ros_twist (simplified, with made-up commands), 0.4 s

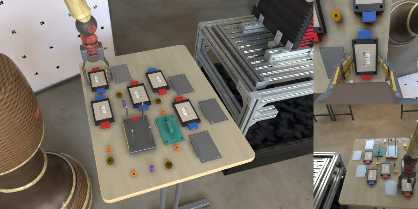R 428 227 721, 0 0 -100, -99 -11 0, 79. Camera 512 -713 1538, 14 66 -74, 98 -20 1

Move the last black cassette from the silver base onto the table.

twist: {linear: {x: 0.000, y: 0.000, z: 0.000}, angular: {x: 0.00, y: 0.00, z: 0.00}}
gripper: {position: 0.092}
